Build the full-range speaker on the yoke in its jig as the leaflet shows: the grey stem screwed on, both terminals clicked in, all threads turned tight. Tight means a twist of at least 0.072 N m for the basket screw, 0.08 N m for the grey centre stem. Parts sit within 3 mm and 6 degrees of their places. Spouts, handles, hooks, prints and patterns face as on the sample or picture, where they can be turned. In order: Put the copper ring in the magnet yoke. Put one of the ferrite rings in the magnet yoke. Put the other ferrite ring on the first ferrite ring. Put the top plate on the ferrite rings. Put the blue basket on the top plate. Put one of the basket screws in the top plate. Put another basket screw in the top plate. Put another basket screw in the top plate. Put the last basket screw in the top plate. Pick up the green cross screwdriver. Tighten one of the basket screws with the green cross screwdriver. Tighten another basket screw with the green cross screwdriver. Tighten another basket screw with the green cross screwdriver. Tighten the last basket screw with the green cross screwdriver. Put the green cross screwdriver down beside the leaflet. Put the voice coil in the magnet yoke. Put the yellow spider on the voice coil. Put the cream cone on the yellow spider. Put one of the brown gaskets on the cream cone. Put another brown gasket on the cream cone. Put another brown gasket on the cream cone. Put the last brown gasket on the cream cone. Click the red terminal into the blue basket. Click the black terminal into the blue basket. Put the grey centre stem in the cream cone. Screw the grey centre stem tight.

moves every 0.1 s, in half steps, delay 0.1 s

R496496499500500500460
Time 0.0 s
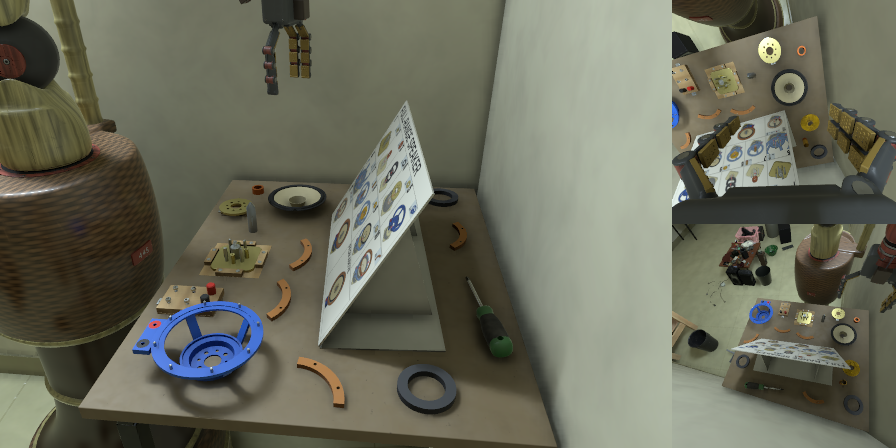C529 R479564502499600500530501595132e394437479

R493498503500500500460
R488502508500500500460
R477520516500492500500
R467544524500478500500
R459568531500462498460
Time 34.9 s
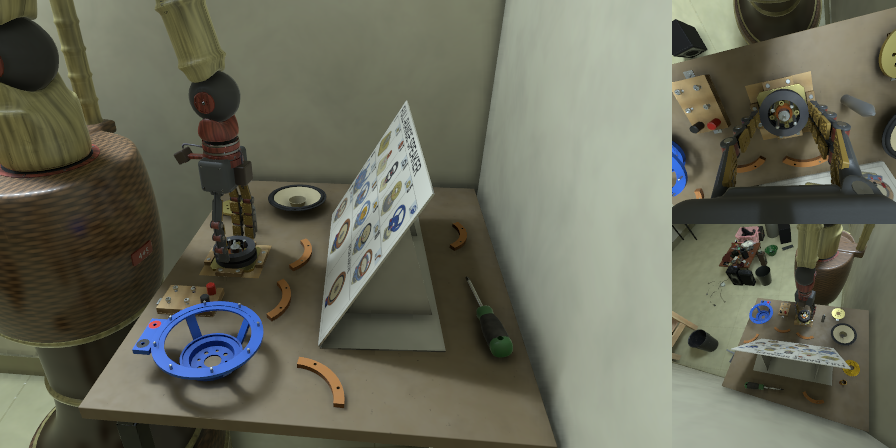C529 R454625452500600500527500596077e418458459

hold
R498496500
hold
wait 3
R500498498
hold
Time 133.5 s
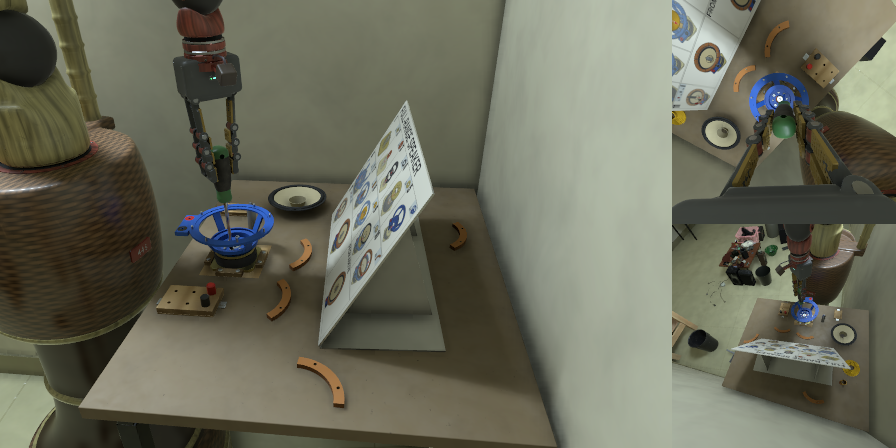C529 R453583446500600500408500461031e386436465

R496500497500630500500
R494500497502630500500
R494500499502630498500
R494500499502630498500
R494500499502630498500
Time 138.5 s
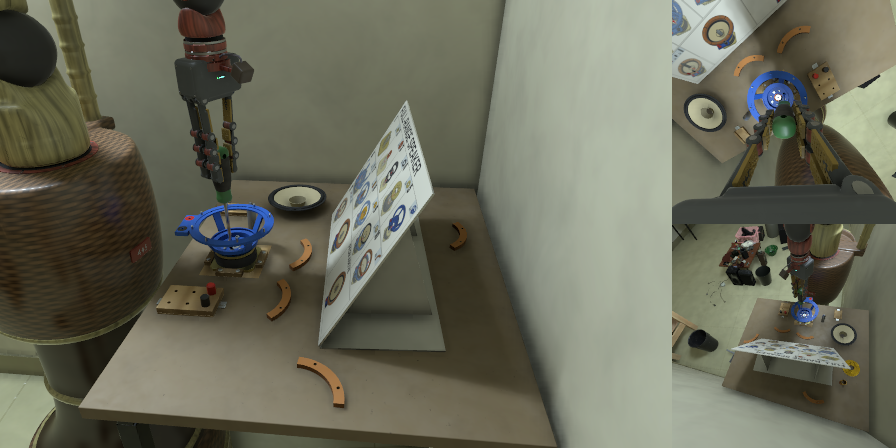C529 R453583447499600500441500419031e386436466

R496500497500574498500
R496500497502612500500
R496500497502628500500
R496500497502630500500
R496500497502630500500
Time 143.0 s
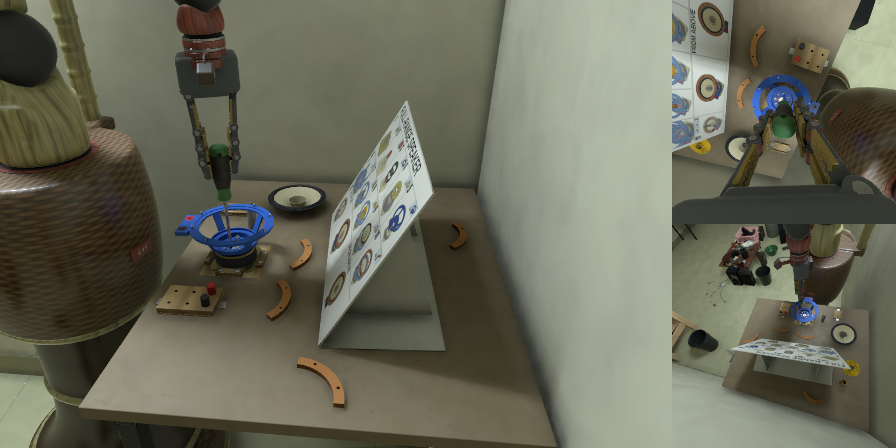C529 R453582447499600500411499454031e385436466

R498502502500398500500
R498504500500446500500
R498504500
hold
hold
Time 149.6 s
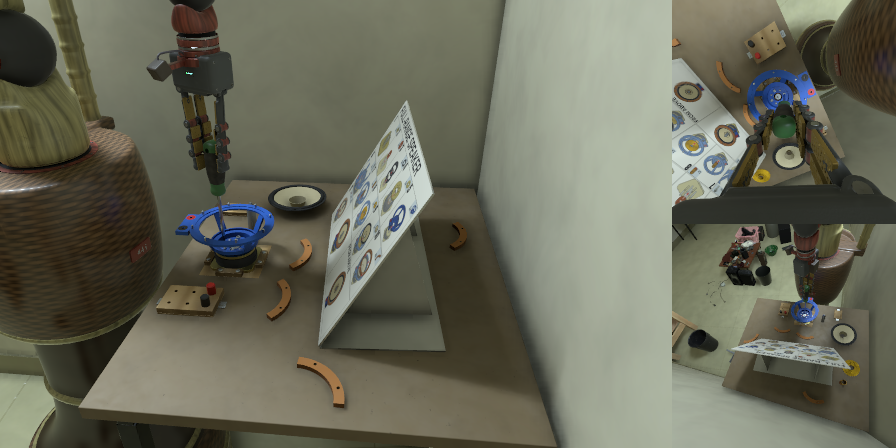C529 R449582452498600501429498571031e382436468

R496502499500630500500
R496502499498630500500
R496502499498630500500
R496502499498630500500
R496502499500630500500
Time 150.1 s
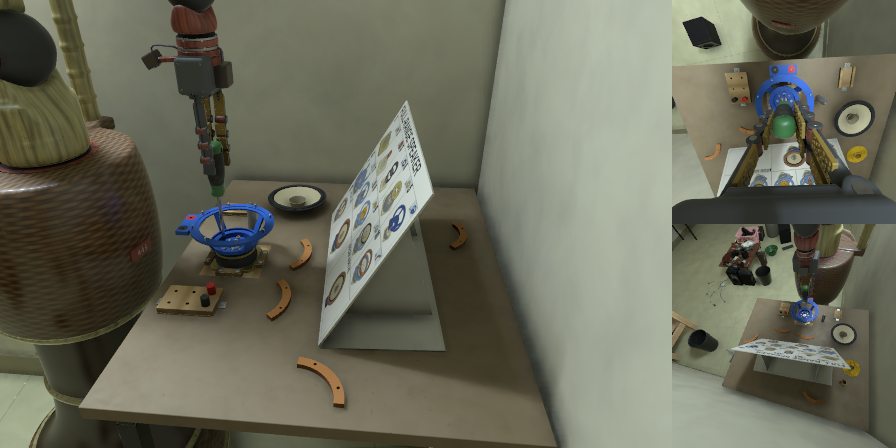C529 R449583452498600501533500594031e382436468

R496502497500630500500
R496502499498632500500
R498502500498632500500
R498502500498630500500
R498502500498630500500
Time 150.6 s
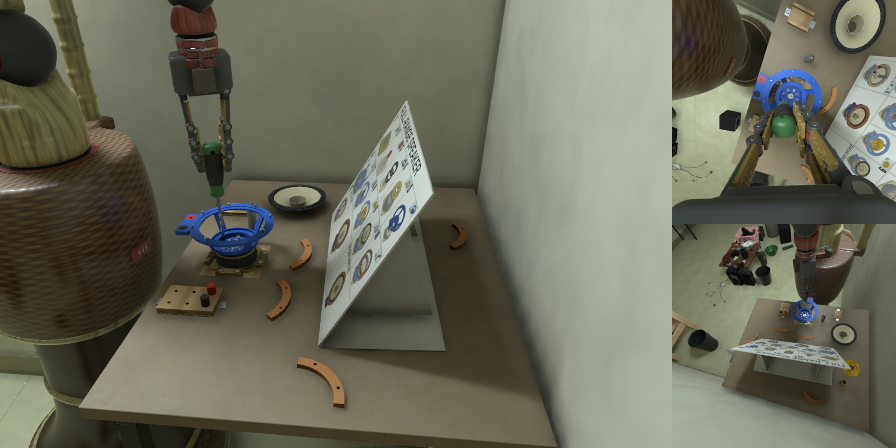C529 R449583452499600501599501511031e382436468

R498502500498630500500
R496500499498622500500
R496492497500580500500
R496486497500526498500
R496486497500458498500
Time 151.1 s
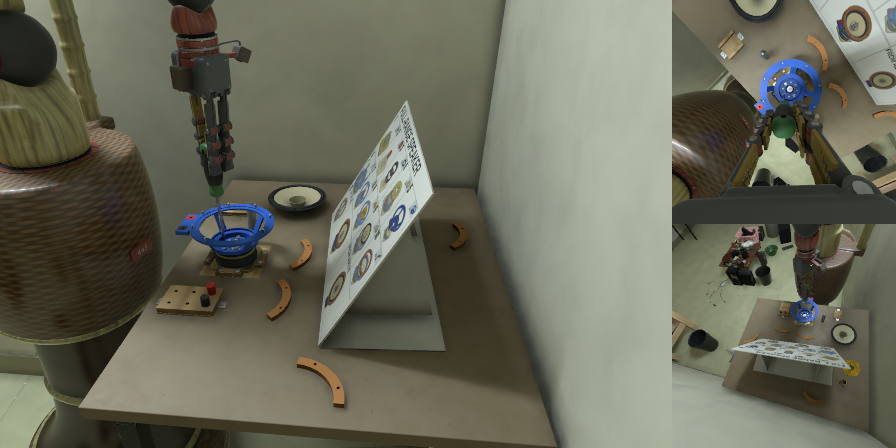C529 R449582452499600501570502429031e380436468

R496492499500406500500
R496496499500378500500
R498498498500372500500
R496498497500372498500
R496496497500372498500
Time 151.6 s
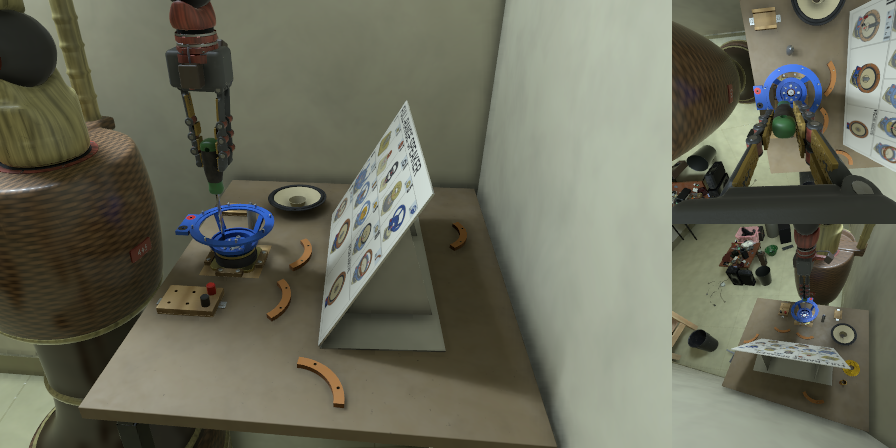C529 R449581452499600501600501508031e380436468

R496496497500372498500
R498496498500372500500
R498498498500372500500
R498498500500372500500
R498498500500372498500
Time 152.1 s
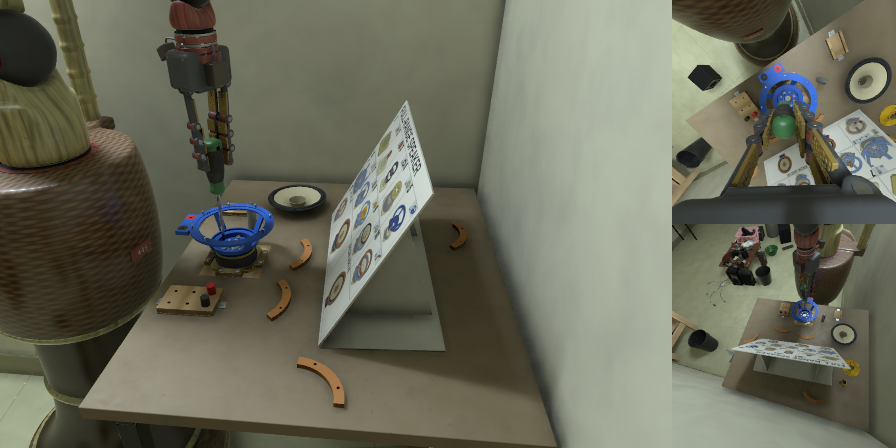C529 R449581452499600501536500593031e380436468

R498496498500372498500
R498496498500372498500
R498496498500372500500
R498498500500372500500
R498498500500372498500
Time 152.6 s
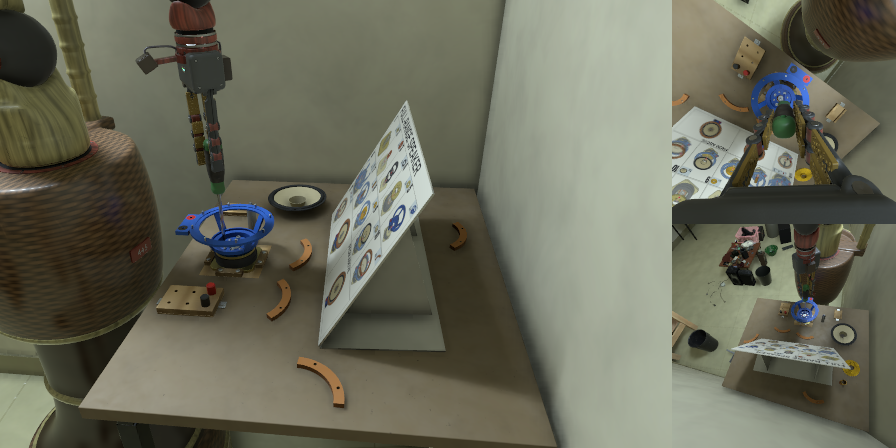C529 R449581452499600500432499573031e380436468

R498498500500372498500
R498496500500372498500
R498496500500372500500
R498496500500372500500
R498498500500372498500
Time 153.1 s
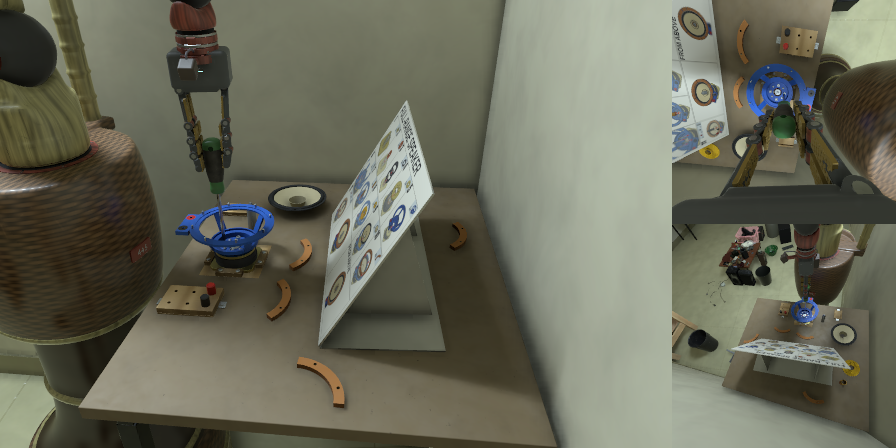C529 R449581452499600500404499471031e380436468

R498500500502380498500
R496504499502420498500
R496506497500466500500
hold
hold
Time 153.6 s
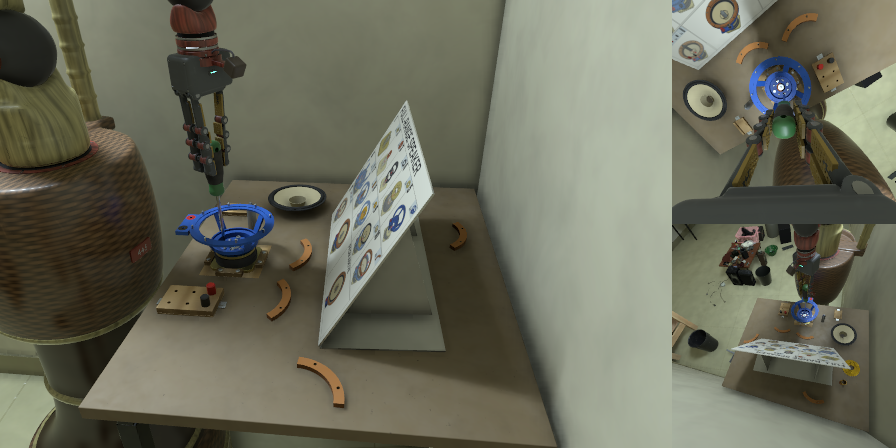C529 R449583452499600501446500416031e381436468

hold
R498502498500552500500
R498502498500602500500
R498500498500626500500
R496500499500628500500
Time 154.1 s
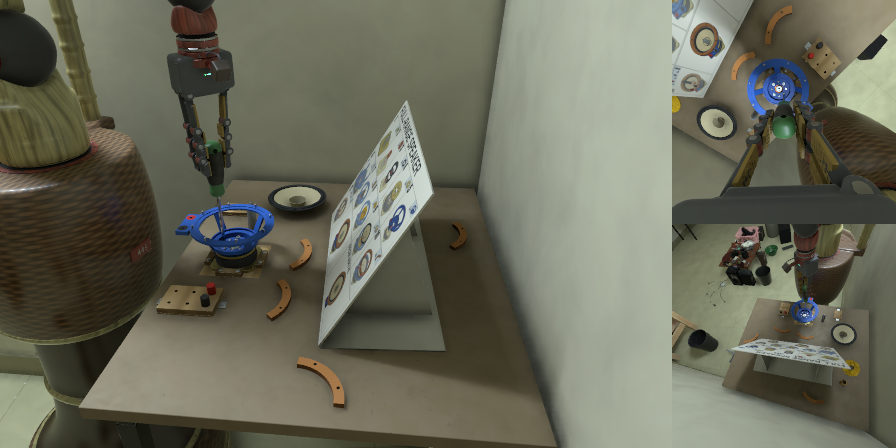C529 R449583452499600501410499457031e381436468

R496500499500630500500
R498500500500630500500
R498500498500630500500
R498500498500630500500
R496500497500630500500
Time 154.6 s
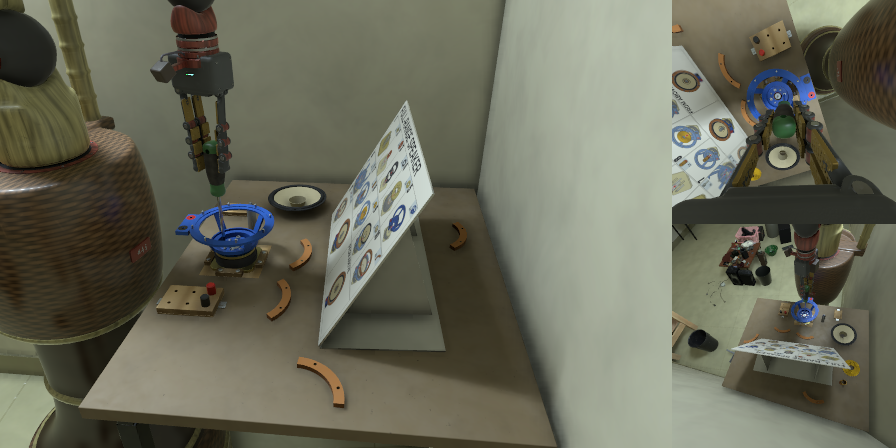C529 R449583452499600501422499563031e381436468

R496500497500630500500
R496500499500630500500
R496500499500630500500
R498500500498628500500
R498500500498628500500
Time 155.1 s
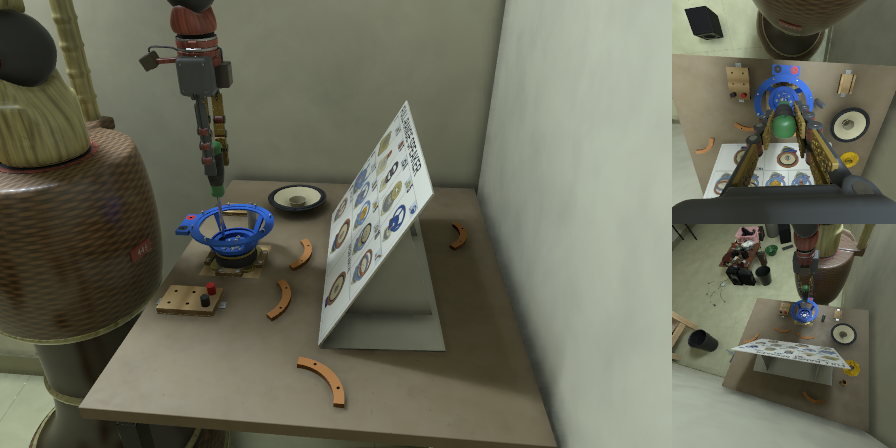C529 R449583452499600501523499597031e381436468

R498500500500630500500
R496502497500630500500
R496500497498630500500
R496500499498630500500
R498500500498630500500
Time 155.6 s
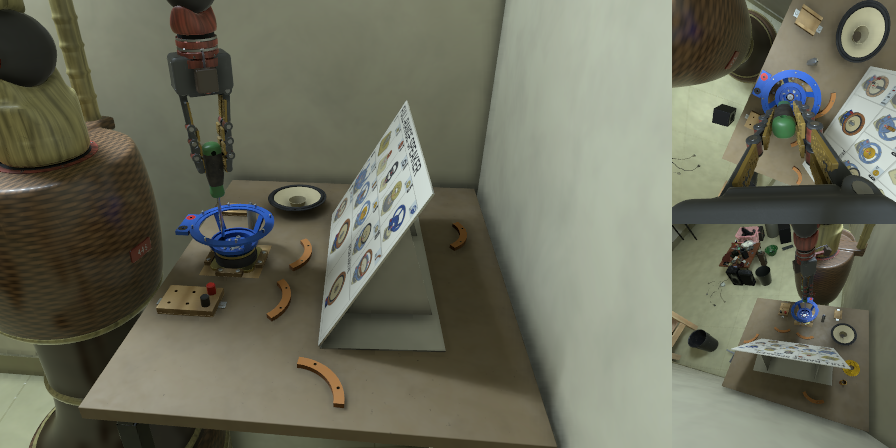C529 R449583452499600501598501522031e381436468

R498500500498630500500
R498500500498630500500
R498500500498620500500
R498492498500578500500
R498486498500526500500
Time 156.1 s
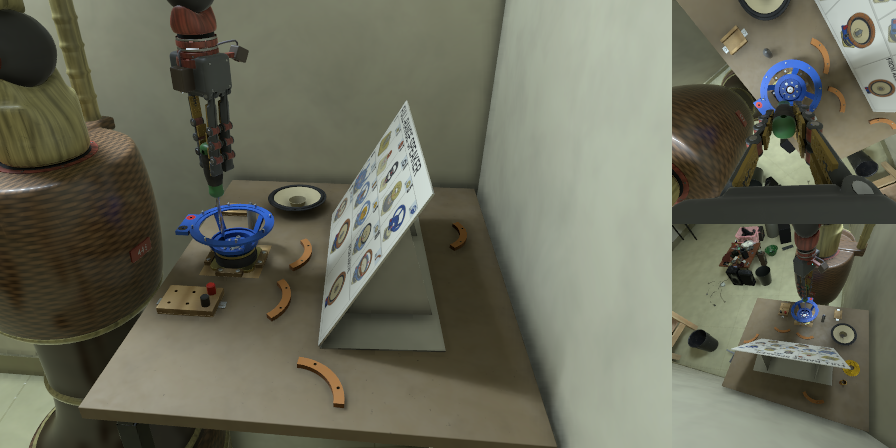C529 R449583452499600501571501430031e381436468

R498486498500458500500
R496492499500404498500
R496496499500378498500
R496496497500374498500
R496496497500372500500
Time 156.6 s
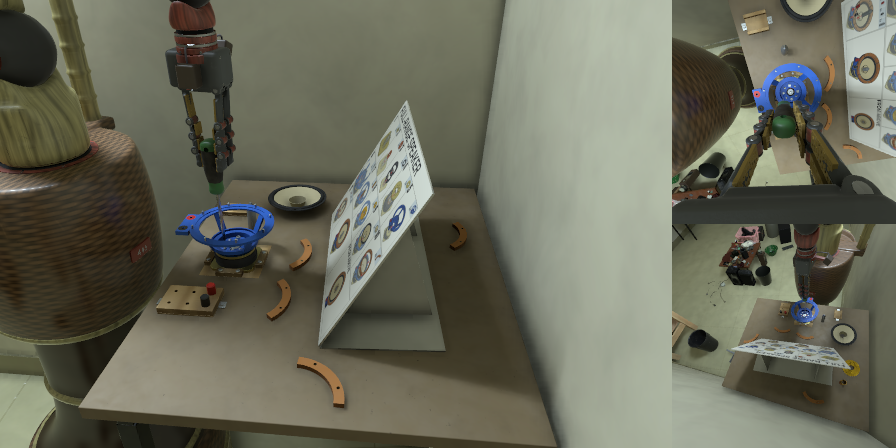C529 R449581452499600501600501496031e380436468

R496498497500372500500
R496498497500372500500
R498498498500372498500
R498496498500372498500
R498496500500372498500
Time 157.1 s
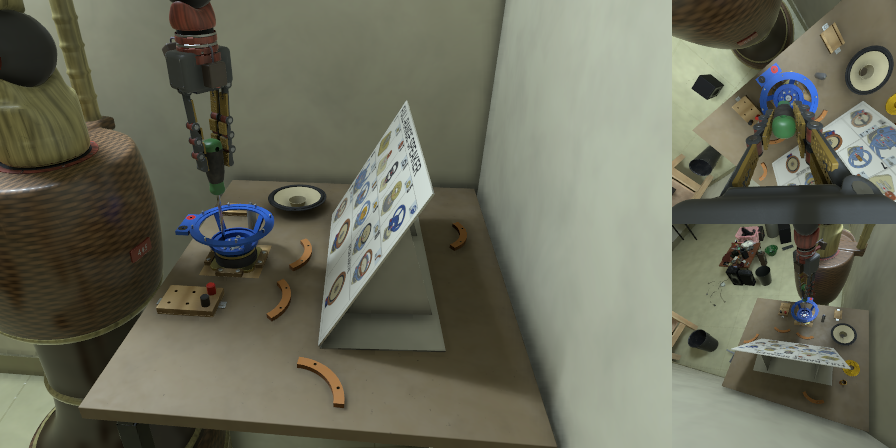C529 R449581452499600501547500588031e380436468

R498496500500372500500
R498498498500372500500
R498498498500372500500
R498498498500372498500
R498496500500370498500
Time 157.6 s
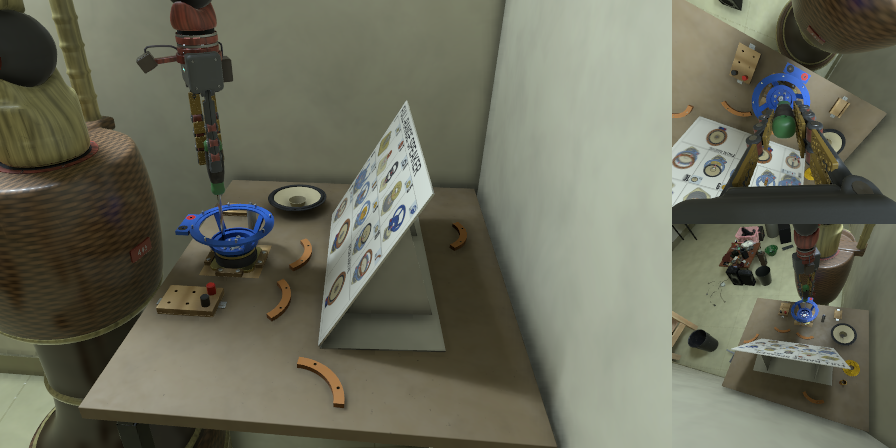C529 R449582452499600500441499581031e380436468

R498496500500372498500
R498496500500372498500
R498498500500372500500
R498498500500372500500
R498498500500372500500
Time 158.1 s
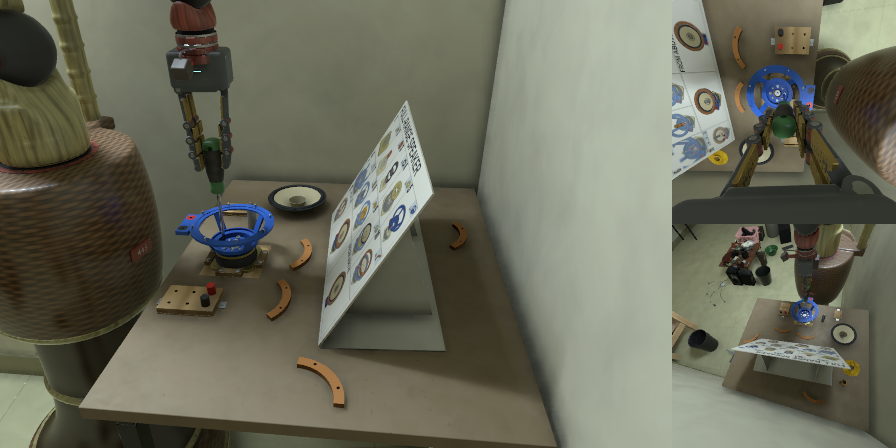C529 R449582452499600500402499481031e380436468

R498498500502372498500
R496500499502380498500
R496502499500422498500
R496506499500466500500
hold
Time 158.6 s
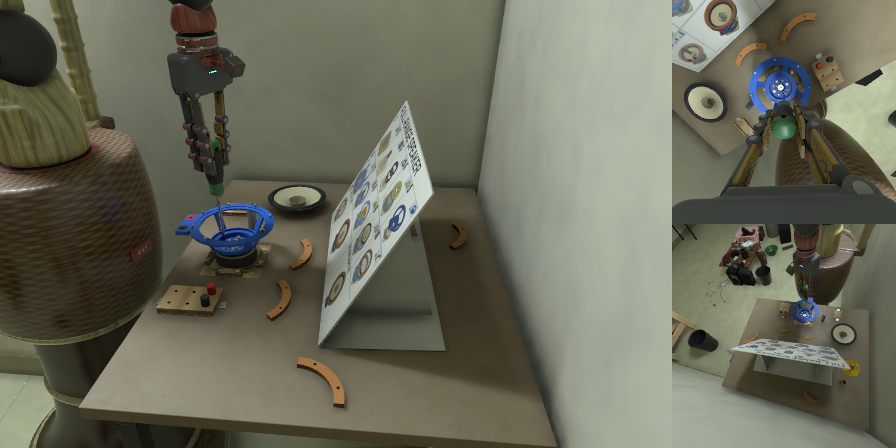C529 R449583452499600501445500417031e381436468

hold
hold
R496500497500550500500
R496500497500600500500
R496502497500628500500
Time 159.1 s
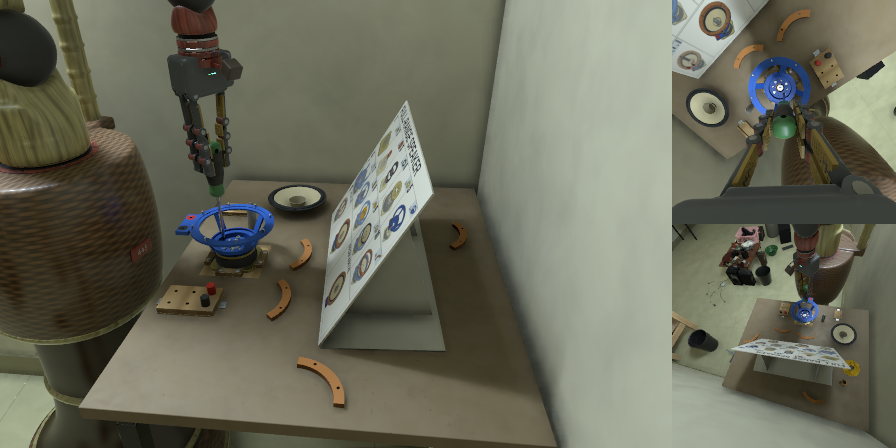C529 R449583452499600501422500438031e381436468

R498502498500630500500
R498502498500630502500
R498502498500628502500
R498502500500628500500
R496502499498630500500
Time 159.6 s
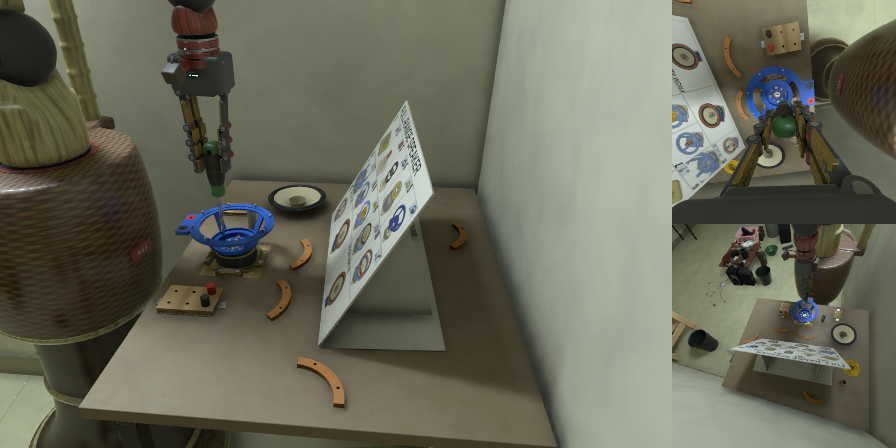C529 R449583452499600501410498543031e382436468

R496502499498630500500
R496502497500630500500
R496502497500630500500
R496502497500630500500
R496502499498630500500
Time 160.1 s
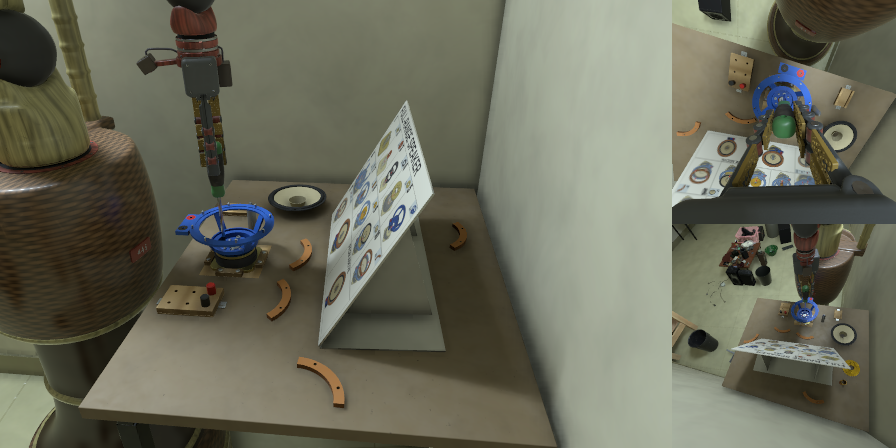C529 R449583452499600501500499600031e381436468

R496502499498630500500
R498502500498630500500
R498502498500630500500
R498502498500630500500
R498502500498628500500
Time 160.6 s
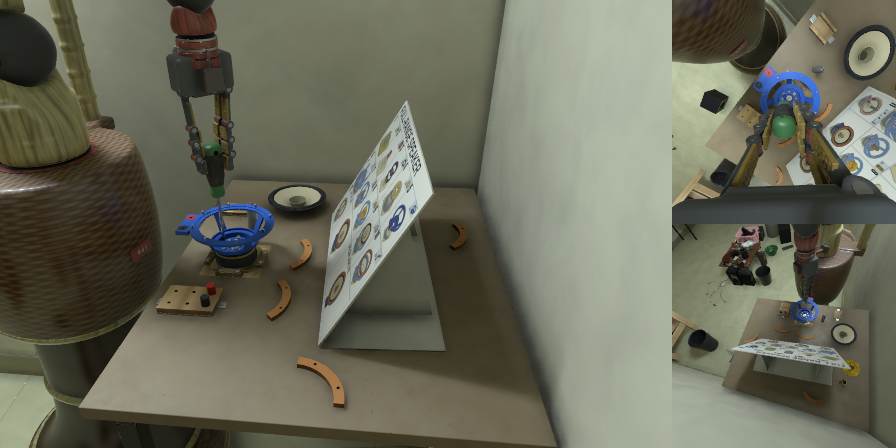C529 R449583452499600502590501543031e382436468

R498502500498628500500
R496502499498630500500
R496502499498630500500
R498500500498622500500
R498494500500580500500
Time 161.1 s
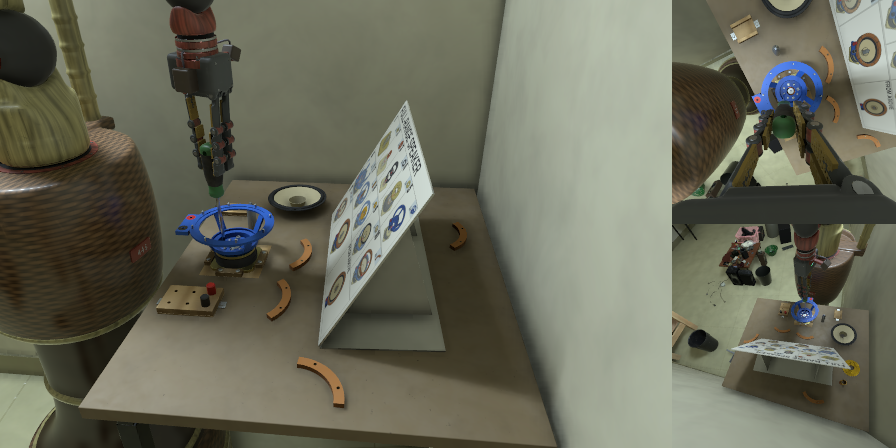C529 R449583452499600501579501439031e381436468

R498486498500526500500
R498486498500458500500
R496490497500404498500
R496496499500378498500
R496496497500372498500
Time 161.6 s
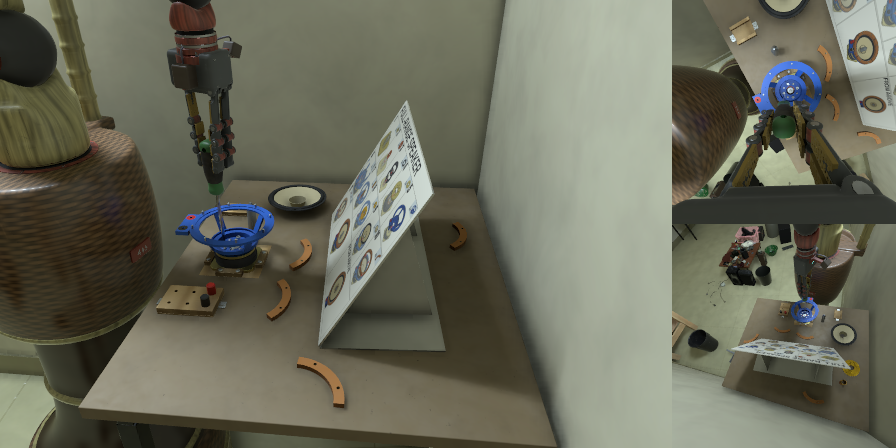C529 R449582452499600501597501474031e380436468

R498496498500372500500
R498498498500372500500
R498498498500372500500
R496498497500372498500
R496496497500372498500
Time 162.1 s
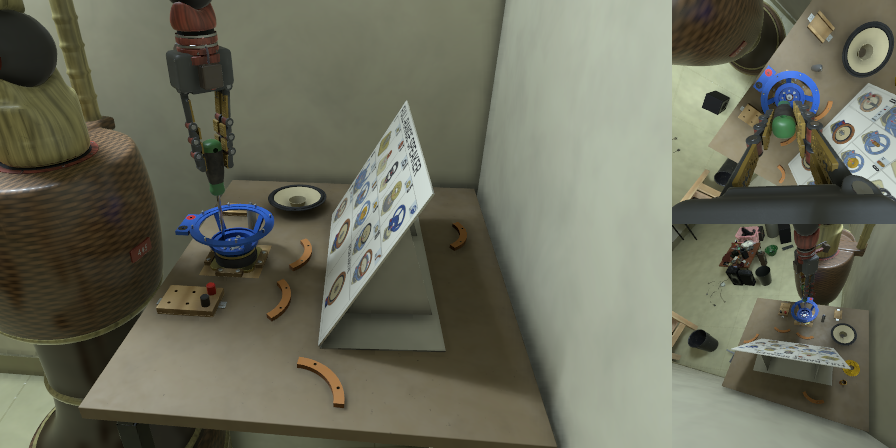C529 R449582452499600501565500576031e380436468

R496496499500372498500
R498496500500372500500
R500498498500372500500
R500498498500372500500
R498498498500372498500
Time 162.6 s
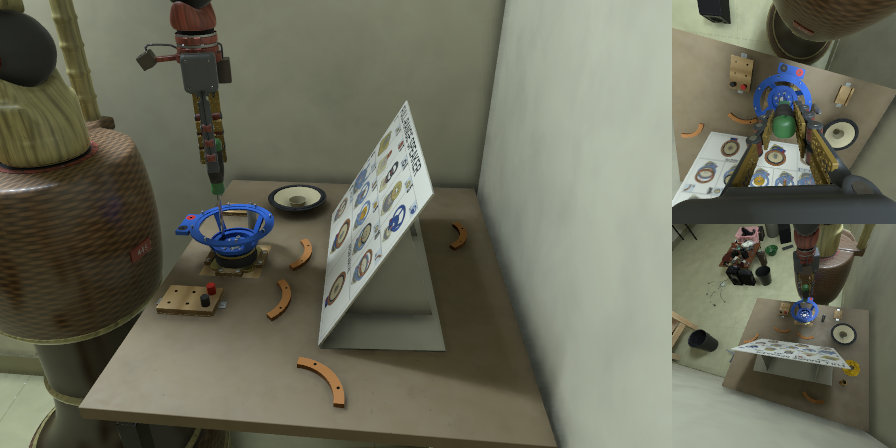C529 R449582452499600501460499592031e380436468

R496496499500372498500
R496496499500372498500
R498498500500372500500
R498498500500372500500
R498498500500372498500
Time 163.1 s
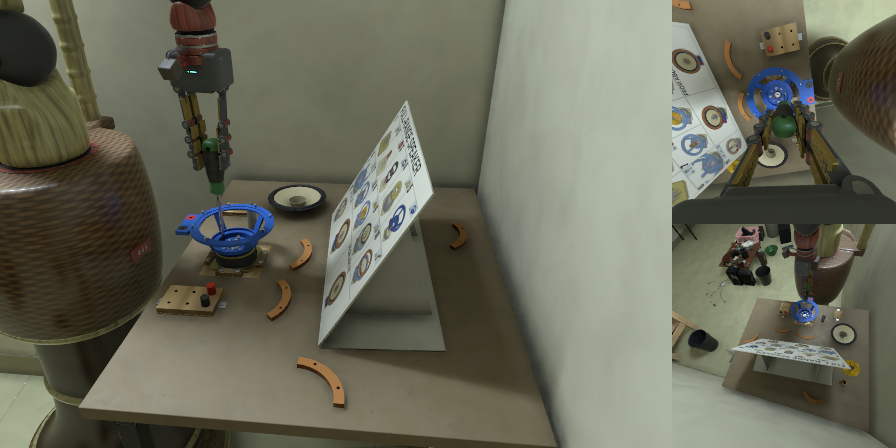C529 R449582452499600500400499504031e380436468

R498496500502372498500
R496498499502372498500
R498500500500380498500
R498504500500420498500
R496506499
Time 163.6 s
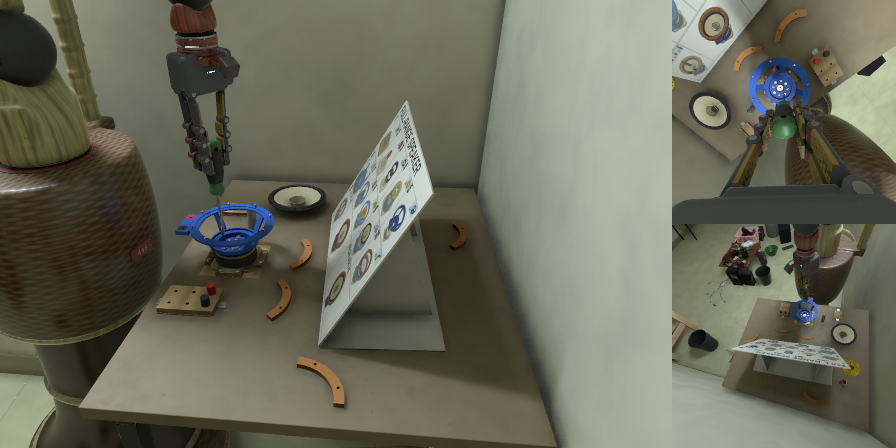C529 R449582452499600501443500418031e380436468

R496504499500494500500
hold
hold
hold
R498502498500550500500
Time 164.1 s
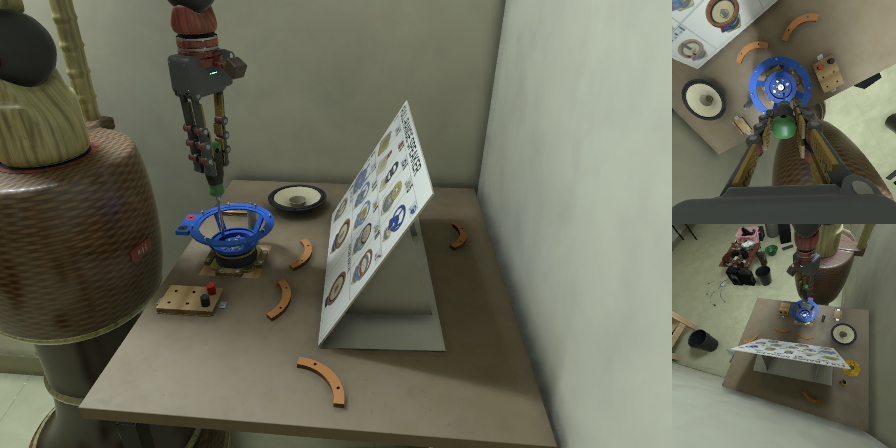C529 R449583452499600501446500416031e381436468

R496502497500602500500
R496502497500628500500
R496500497500628500500
R498500498500630500500
R498500498500630500500
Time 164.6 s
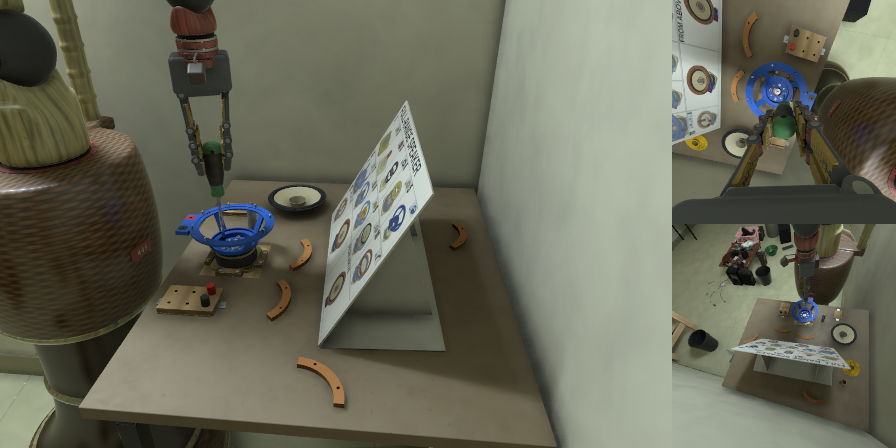C529 R449583452499600501400499500031e381436468

R498500500500630500500
R496500499500630500500
R496500499500630500500
R496502497500630500500
R498500498500628500500
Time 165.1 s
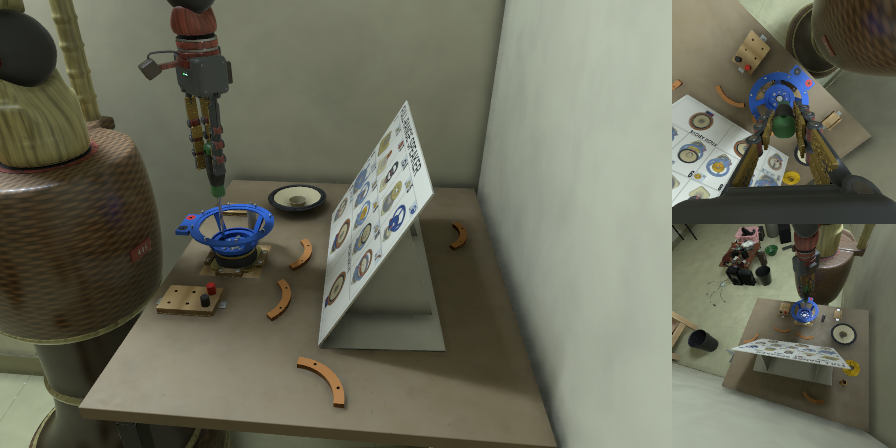C529 R449583452499600501457499590031e381436468

R498500498500628500500
R496500499498630500500
R496500499498630500500
R496500499498630500500
R496500499498630500500
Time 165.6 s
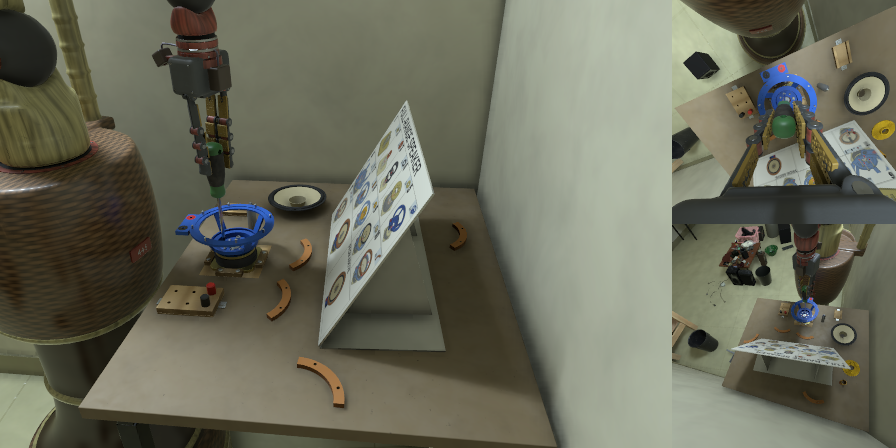C529 R449583452499600501563500578031e381436468

R498500500498630500500
R498500500498630500500
R498500498500630500500
R498500498500628500500
R498500498498628500500
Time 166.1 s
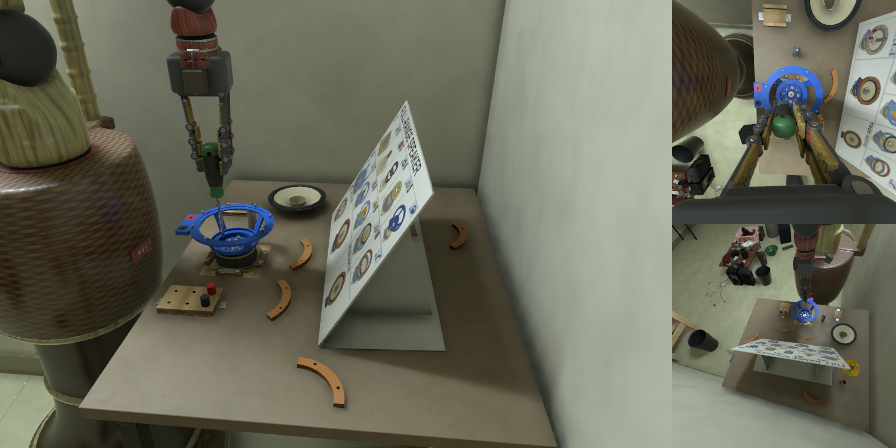C529 R449583452499600502597502477031e381436468

R498500500498622500500
R498492500498580500500
R496486499498526500500
R498486498500458500500
R496492497500404498500
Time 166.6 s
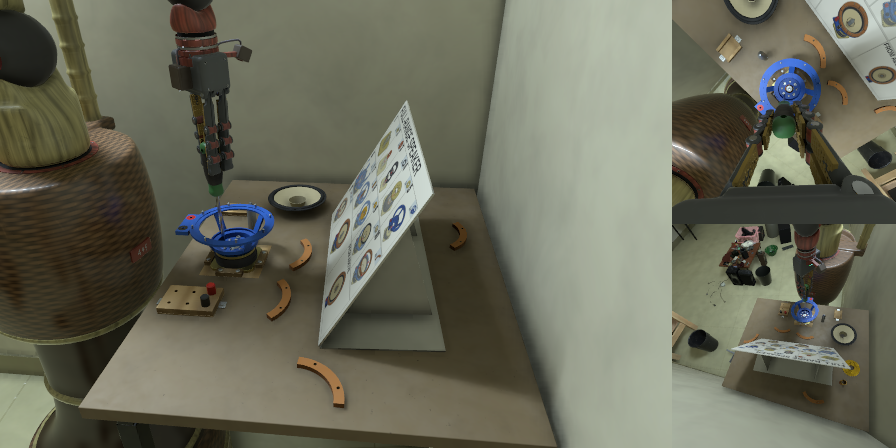C529 R449582452499600501577501437031e380436468

R498496498500378498500
R496496499500372500500
R496496499500372500500
R496498497500372500500
R498498498502372498500
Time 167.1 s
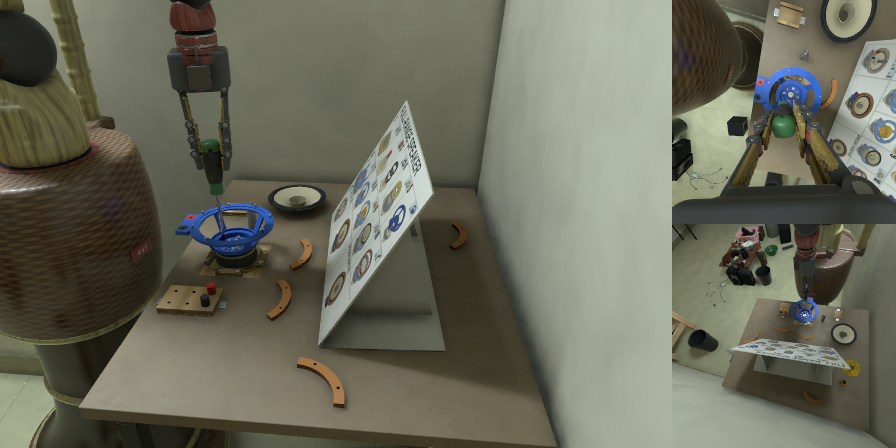C529 R449582452499600500592501540031e380436468

R498496498502372498500
R498496498500372498500
R498496498498372498500
R496498499500372500500
R498498498500372500500
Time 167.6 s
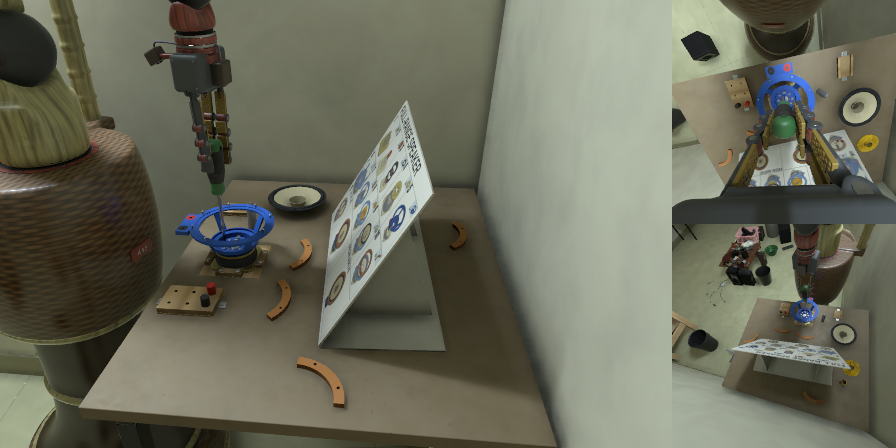C529 R449582452499600501504499600031e380436468

R498498498500372498500
R498498498500372498500
R496496499500372498500
R498496500500372498500
R498496500500372498500
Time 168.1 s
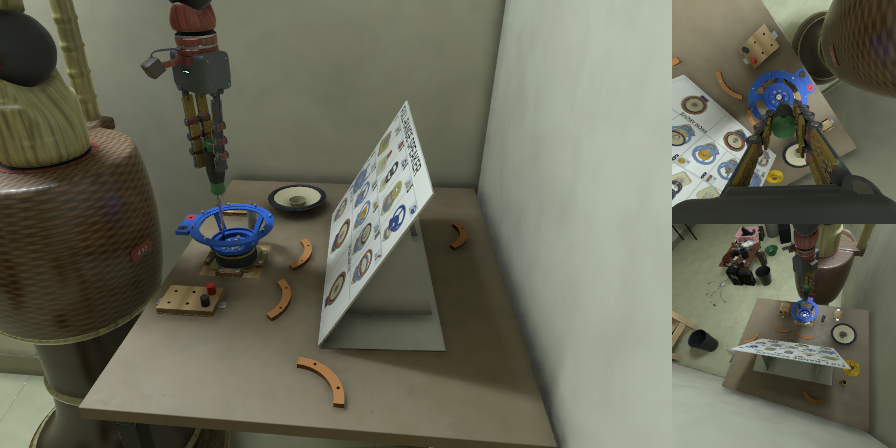C529 R449582452499600501412499547031e380436468

R498498500500372500500
R498498500500370500500
R498498500500370498500
R496498499500372498500
R496500499500382498500
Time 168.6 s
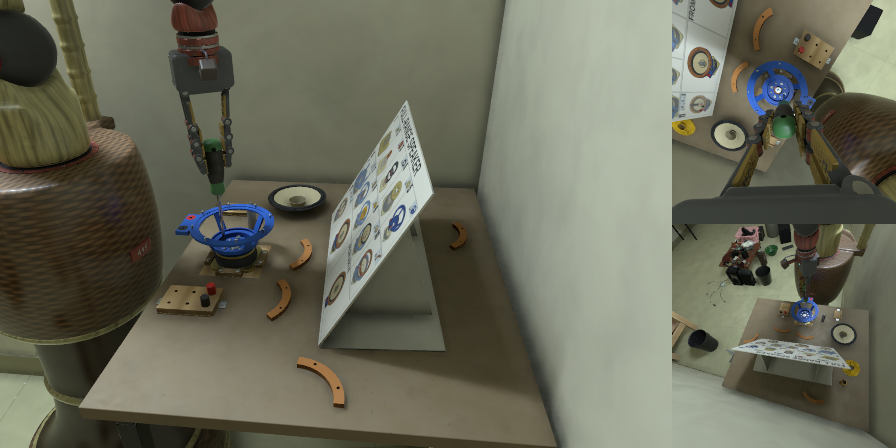C529 R449582452499600501420500440031e380436468

R496504499500422500500
R498506500500468500500
hold
R496500497500500500500
hold
